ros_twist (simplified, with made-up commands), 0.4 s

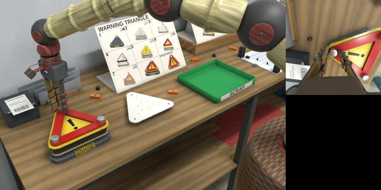R 728 413 97, -1 0 -100, -98 -21 1, 33. Base. Camera -140 688 709, 67 -50 -55, -60 -80 -1

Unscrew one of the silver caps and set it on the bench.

twist: {linear: {x: 0.000, y: -0.001, z: 0.000}, angular: {x: -0.01, y: -0.01, z: -2.06}}
gripper: {position: 0.017}
cmd_vel: {linear: {x: 0.000, y: 0.000}, angular: {z: 0.000}}
